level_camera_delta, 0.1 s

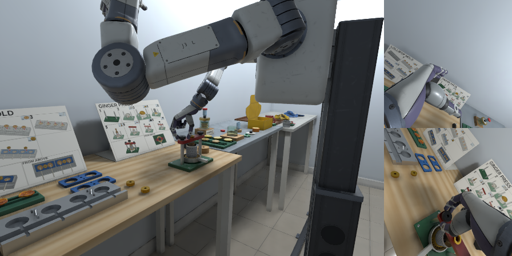R -36 223 954, 2 100 0, -100 2 9, 32, tips 15 24 124, 24 70 125, 6 70 125, -10 41 66, -22 40 59. L -219 -237 816, 17 34 93, 98 -9 -15, 96, tips 15 12 123, 21 -106 124, 4 -106 125, -13 -107 122, -28 -104 102. Base. Camera 368, 0 19 98, 100 -1 0

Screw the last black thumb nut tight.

R499500502499445501494t500504500i500496500m500501500l501500499 L500500501 B500500500
